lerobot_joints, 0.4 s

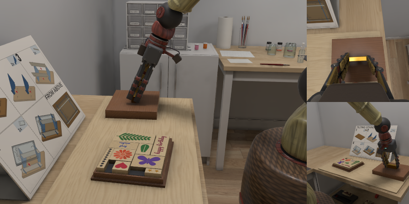R joints 28 -1 29 106 24 27 -50, 549 -211 865, 39 1 -92, 4 -100 0, 59. Torso joints 50. Camera 388 786 1216, 9 -93 -36, -99 -11 1
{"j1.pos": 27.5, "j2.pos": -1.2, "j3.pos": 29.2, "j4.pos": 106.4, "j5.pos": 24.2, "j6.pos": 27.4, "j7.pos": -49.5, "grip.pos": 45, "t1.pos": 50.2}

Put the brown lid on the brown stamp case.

{"j1.pos": 27.3, "j2.pos": -1.7, "j3.pos": 29.0, "j4.pos": 106.8, "j5.pos": 24.2, "j6.pos": 27.5, "j7.pos": -49.2, "grip.pos": 37, "t1.pos": 50.2}
